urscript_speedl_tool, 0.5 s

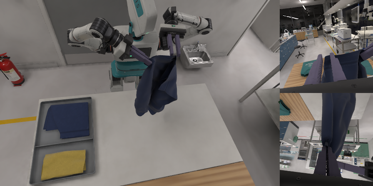R 102 568 563, 84 54 -9, 11 0 99, 3. L 227 542 604, 3 14 -99, -100 0 -3, 22. Base. Camera 1194, 9 83 56, 99 -11 0

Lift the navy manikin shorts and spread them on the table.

speedl(in_tool([0.000, 0.000, 0.000, 0.00, 0.00, 0.00]), a=5) # right
rq_move(255) # right
speedl(in_tool([0.002, -0.011, -0.015, 0.04, 0.00, -0.01]), a=5) # left
rq_move(155) # left
set_base([0.000, 0.000, 0.000])
